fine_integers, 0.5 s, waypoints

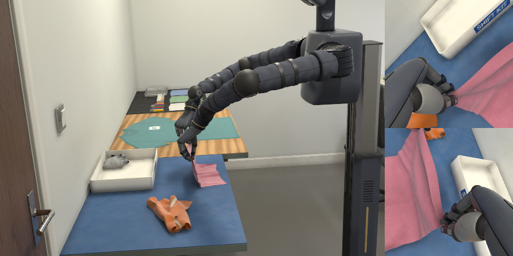R 609 -195 137, -8 -7 -99, 64 76 -11, 0, tips 13 40 125, 20 50 125, 4 49 126, -13 47 122, -28 48 109. L 601 34 136, -11 1 -99, -99 7 11, 0, tips 15 -40 125, 21 -51 126, 4 -48 126, -13 -47 122, -28 -49 110. Base. Camera 556 1844 748, 2 -97 -26, -100 0 -6
60886,-19465,13719,-10627,-29046,1487,0,1293,4016,12522,2044,4992,12545,410,4869,12581,-1258,4677,12207,-2791,4846,10941,60122,3359,13625,20861,-22429,-1315,0,1452,-3991,12522,2052,-5145,12595,408,-4785,12618,-1284,-4718,12175,-2780,-4922,10950,0,0,0

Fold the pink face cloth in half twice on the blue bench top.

65887,-19484,9399,-10577,-29005,1993,0,1681,6151,11707,1955,3785,12081,475,4297,12276,-1258,4671,12207,-2782,4921,10940,65075,3728,9277,20703,-22298,-1518,0,1664,-6092,11709,1954,-3879,12110,454,-4123,12275,-1282,-4764,12171,-2762,-4990,10945,4,1,7
